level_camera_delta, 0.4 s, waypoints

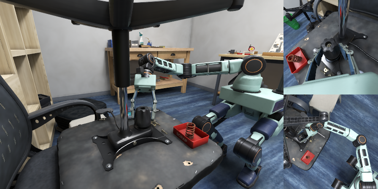R 6 261 493, -7 69 -72, -100 -1 9, 66. Base. Camera 886, 0 33 94, 100 0 0

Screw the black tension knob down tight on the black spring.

R503502499499550500491 B500500500
